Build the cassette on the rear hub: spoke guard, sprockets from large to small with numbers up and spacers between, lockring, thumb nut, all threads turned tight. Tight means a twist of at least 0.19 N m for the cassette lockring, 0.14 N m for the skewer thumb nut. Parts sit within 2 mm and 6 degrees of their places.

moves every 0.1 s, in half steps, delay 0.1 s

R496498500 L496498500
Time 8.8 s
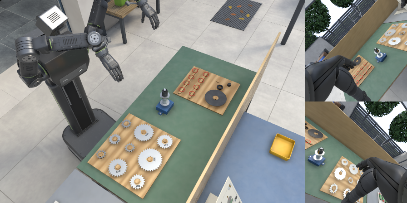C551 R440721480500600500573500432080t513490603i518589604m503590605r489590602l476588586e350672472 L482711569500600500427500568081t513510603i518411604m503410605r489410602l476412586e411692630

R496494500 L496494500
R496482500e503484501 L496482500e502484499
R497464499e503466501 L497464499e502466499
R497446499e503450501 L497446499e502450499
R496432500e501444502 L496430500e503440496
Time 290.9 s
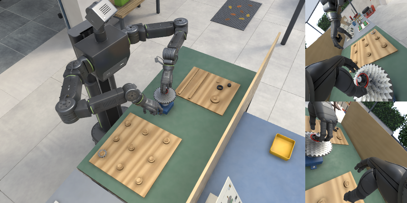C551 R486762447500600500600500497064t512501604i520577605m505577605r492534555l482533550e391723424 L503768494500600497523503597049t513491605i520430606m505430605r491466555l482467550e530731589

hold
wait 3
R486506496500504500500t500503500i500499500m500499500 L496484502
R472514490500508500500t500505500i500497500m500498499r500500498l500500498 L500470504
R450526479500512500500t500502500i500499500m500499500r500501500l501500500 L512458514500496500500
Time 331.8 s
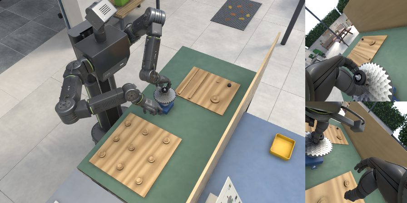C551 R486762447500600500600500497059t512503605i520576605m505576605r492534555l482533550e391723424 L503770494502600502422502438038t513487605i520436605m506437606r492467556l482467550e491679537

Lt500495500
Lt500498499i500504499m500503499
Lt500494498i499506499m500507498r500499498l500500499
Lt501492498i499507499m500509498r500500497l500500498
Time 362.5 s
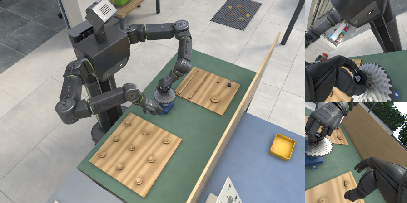C551 R486761447500600500600500497059t512503605i520576605m505576605r492534555l482533550e391723424 L503771494498600500598502521039t513487604i520436605m505435605r492465547l482465543e530723570

Lt500505500i500495500m500495500r500500502l500500501
Lt500504500r500501503l500501503
Lt500502500i500497500l501502503
Lr500501505l500501504
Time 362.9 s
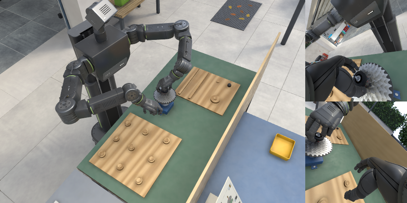C551 R486762447500600500600500497059t512503605i520576605m505576605r492534555l482533550e391723424 L503771494498600500598502521047t513491604i520431605m505431605r492466550l482467546e530723570

L499500503500486500500
L499500503500450500500l500500503e501490540
L499500503500414500500r499500502
L497498504500390500500e496470582
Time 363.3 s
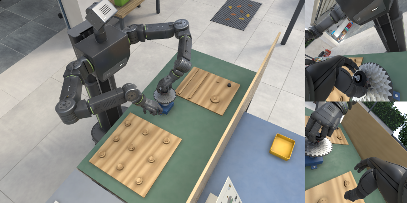C551 R486762447500600500600500497059t512503605i520576605m505576605r492534555l482533550e391723424 L504771494499600500591501541048t513491604i520431605m505431605r492467554l482467549e531722575

L497496504500378500500
L496496502497374499500
L496498502496372500500e478434548
L494496501496374500500
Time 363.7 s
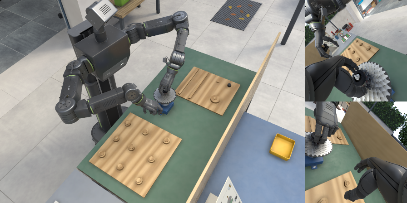C551 R486761447500600500600500497059t512503605i520576605m505576605r492534555l482533550e391723424 L504771495501600501545499589048t513491604i520431605m505430605r491467555l482467550e529714586

L494496501496374502500
L494496501496374500500
L497496499495374498500
L499496498495372498500
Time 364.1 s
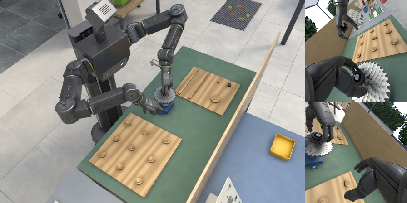C551 R486761447500600500600500497059t512503605i520576605m505576605r492534555l482533550e391723424 L503771495500600501471499596048t513491604i520431605m506429605r491467555l482467550e526706585

L501496497494386497500e490468417
L499496498494420497500
hold
hold
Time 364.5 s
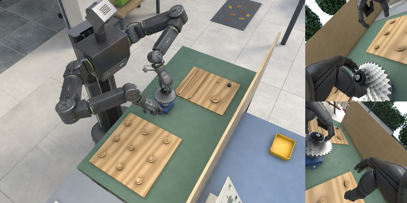C551 R486762447500600500600500497059t512503605i520576605m505576605r492534555l482533550e391723424 L503771494501600498435502576048t513491604i520431605m505430605r491467555l482467550e525702575

hold
hold
hold
Lt500495500i500505500m500505500
hold
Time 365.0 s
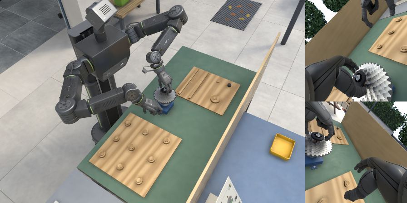C551 R486762447500600500600500497059t512503605i520576605m505576605r492534555l482533550e391723424 L503771495502600498433503574048t513491604i520431605m505431605r491467555l482467550e524702574

Lt500495500i500505500m500505500
Lt500496500i500505500m500505500
Lt500496500i500505500m500505500
Lt500496500i500499500m500500499
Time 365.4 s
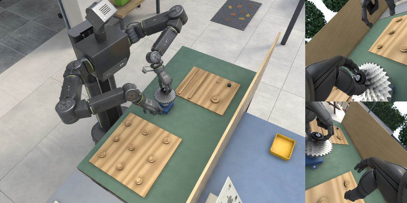C551 R486762447500600500600500497059t512503605i520576605m505576605r492534555l482533550e391723424 L503771494502600498433503574036t513485605i520437605m505437606r491467555l482467550e524702574

Lt500491498i499504499m500505498
Lt501479495i498511498m499511497r500499498l500500498
Lt503470490i498517496m499517495r500500497l501500498
Lt503470490i498517496
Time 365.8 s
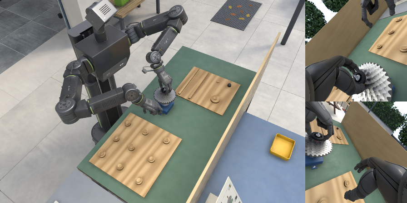C551 R486762447500600500600500497059t512503605i520576605m505576605r492534555l482533550e391723424 L503771494502600498433503574033t513483604i520438605m505437605r491466553l482467548e524702574

L499498503500516500500t503469489i498518495m500517494r500500498l501499498
L499500503503556501500r500500498
L499500503503596501500r500500498l500500498
L497500504501622502500e507526578
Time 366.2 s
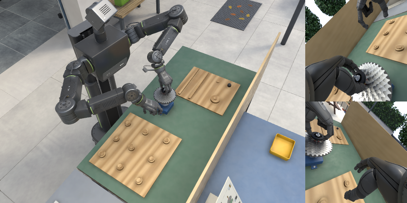C551 R486762447500600500600500497059t512503605i520576605m505576605r492534555l482533550e391723424 L503771494501600500452500588032t513482604i520438605m504438605r491466551l482466546e525704579

L499500503498630501500r500500498l500500498
L498498501496630502500e514548543
L498498501494626501500e523582517
L498498501495598503500t499470489r500499498l500499499
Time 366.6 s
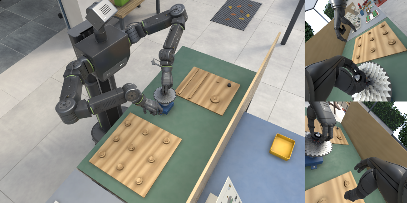C551 R486762447500600500600500497059t512503605i520576605m505576605r492534555l482533550e391723424 L504771494501600501519499598031t518482604i519438605m503439605r492466549l482466544e527710587

L496498502495562503500
Lt493470489r500499499l500499499
hold
Lt491470489i499515496r500499499
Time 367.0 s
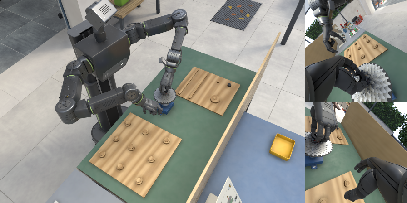C551 R486761447500600500600500497059t512503605i520576605m505576605r492534555l482533550e391723424 L503771494500600498544502590030t521481604i520440605m504439605r492465548l482465543e529716587

hold
Lt489470488r500499499
hold
L501498502500514500500t488470488
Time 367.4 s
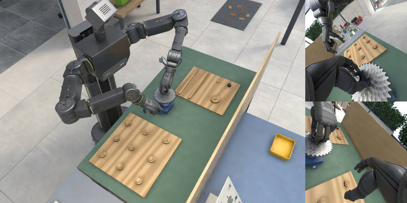C551 R486761447500600500600500497059t512503605i520576605m505576605r492534555l482533550e391723424 L503771495499600498544502590030t520481604i521440605m504439605r492464547l482465543e529716587

L501498502500528500500
L500498500500530500500t487470488
hold
hold
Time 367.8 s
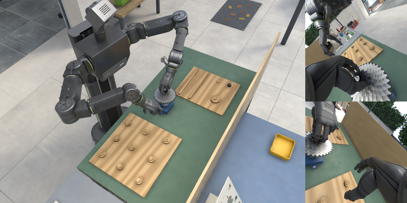C551 R486761447500600500600500497059t512503605i520576605m505576605r492534555l482533550e391723424 L503771495499600499554502584030t519481604i521440605m503438605r492464547l482465543e529718586

Lt486470488m502517494
hold
hold
L504500498500518500500i498512497m499517494
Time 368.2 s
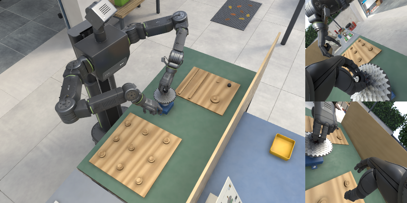C551 R485761447500600500600500497059t512503605i520576605m505576605r492534555l482533550e391723424 L502771495499600499556502583029t516482604i521442605m506438605r492464547l482465543e530718586

L507500496500530500500
L507500496500530500500
hold
hold
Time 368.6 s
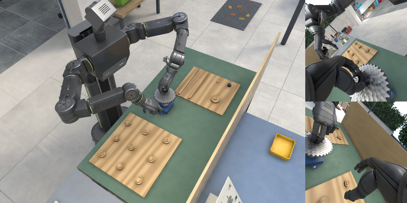C551 R485761447500600500600500497059t512503605i520576605m505576605r492534555l482533550e391723424 L502771495498600499566502575029t517481604i520442605m505438605r492464547l482465543e530720584

hold
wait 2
Lt494485496i499505499m500509497
Lt499500500i500501500m500501500
Lt499501500i500499500m500499500
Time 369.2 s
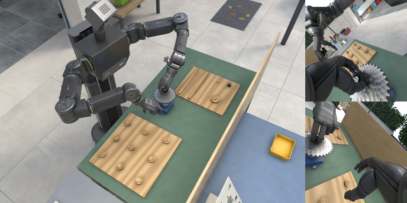C551 R486761447500600500600500497059t512503605i520576605m505576605r492534555l482533550e391723424 L503771495498600499567502574029t519481604i521441605m505438605r492464547l482465543e530720584

Lt497501500i500499500m500498500
Lt496501500i499499500m500498500
Lt497502500i499499500m500497500
Lt496508500i499492500m500492500r500500502l500501502
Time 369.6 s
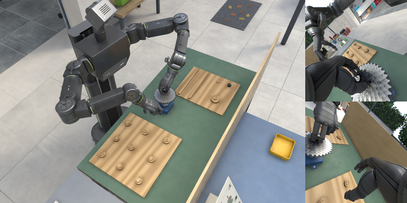C551 R486762447500600500600500497059t512503605i520576605m505576605r492534555l482533550e391723424 L503771494499600499567502574037t518485604i521437605m505435606r492464547l482465543e530720584

Lt495509500i499491500m500494500r500501503l501502503
Lt496506500r500502506l500501503
Lt498501500i500499500m500501500
L496498502500478500500t499499500r500500503l500500501
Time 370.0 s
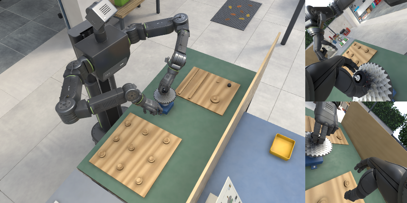C551 R486762447500600500600500497059t512503605i520576605m505576605r492534555l482533550e391723424 L504771494499600499567502574051t514493605i520429605m505429606r492466551l482467546e530720584

L498498501501436497500r500500503l500500501e491466525
L496498502500422500500t499499500r500500502l500500501
L496496502498440501500r500500502l500500501
Ll501500501
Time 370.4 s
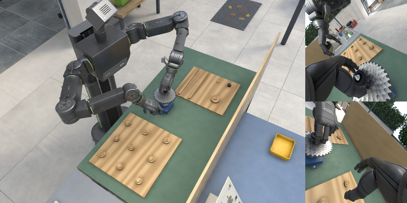C551 R486761447500600500600500497059t512503605i520576605m505576605r492534555l482533550e391723424 L503771495500600499540501592049t513491605i520430605m505430606r492466555l481467547e529716588

L498498501l501500501
Ll500500501
Ll500500501
Ll500500501
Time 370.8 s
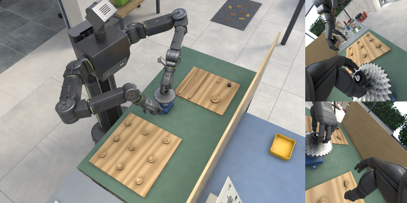C551 R486762447500600500600500497059t512503605i520576605m505576605r492534555l482533550e391723424 L504771494499600498535502593048t513491605i520430605m505430606r492466556l482467548e529715588

Lt500495500i500505500m500505500l501501502
hold
Lt500495500i500505500m500506500
Lt500496500i500505500m500506500
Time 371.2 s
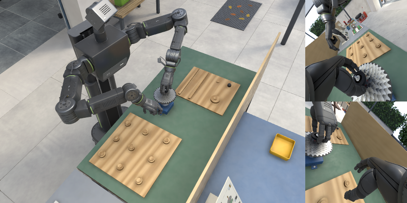C551 R486761447500600500600500497059t512503605i520576605m505576605r492534555l482533550e391723424 L503771495499600498535502593039t513487605i520435605m505435606r492466556l483468550e528715588

Lt500496500i500505500m500506500
Lt500501500i500501500m500501499
Lt501488498i499505499m500506498r500500499l500499499
Lt502475494i498511498m500512496r500500497l500500498
Lt503467489i498516496m500516494
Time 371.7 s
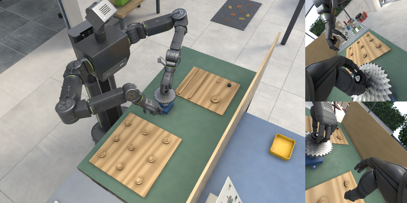C551 R486762447500600500600500497059t512503605i520576605m505576605r492534555l482533550e391723424 L503771494499600498535502593035t513485604i520438605m505438605r492466555l482467550e529715588

Ll500500498
L498500501499514498500t502471491m499517494r500500498l501500498
L498500501500540500500t501478494i499512497m499514496r500500498
L498498501500550500500r500500498l501500498
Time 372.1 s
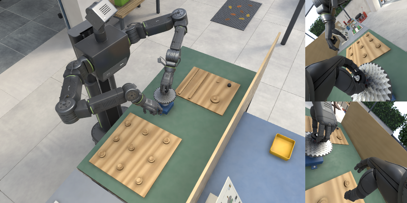C551 R486761447500600500600500497059t512503605i520576605m505576605r492534555l482533550e391723424 L503771495499600498539502592032t514483605i520439605m505438605r492466552l483467547e529716588

L498498501500540500500t499474492i498514497m500515495r500500498l500500498
Lt499471490i498515496m501516494r500500498l500500498
Lt498468488i498517495m501516494r500500498
Lr500499498l500499499
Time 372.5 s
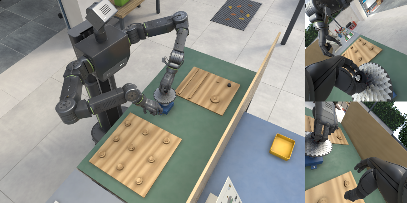C551 R486762447500600500600500497059t512503605i520576605m505576605r492534555l482533550e391723424 L504771494499600499556502583032t516483604i520439605m504439605r492466550l483467545e530719586

Ll500499499
Lt497468489
L496500502500510500500
L496500502500524500500t496468488r499499499l500499499
L496500502500530500500e503508480
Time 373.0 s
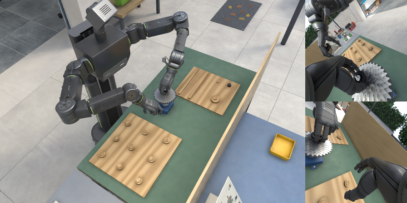C551 R486762447500600500600500497059t512503605i520576605m505576605r492534555l482533550e391723424 L504771494499600499558502581032t516483605i520439605m504439605r492465548l482466544e530719585

L496498502500524500500
hold
Lt494468488r500499499
hold
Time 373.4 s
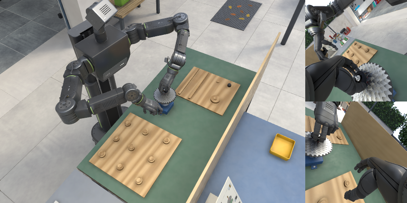C551 R486762447500600500600500497059t512503605i520576605m505576605r492534555l482533550e391723424 L503771494499600499567501574032t517483605i520439605m504439605r491465547l482465543e530719584

hold
Lt494468488i498514497m501517494
L502500499500510500500
L502500499500524500500
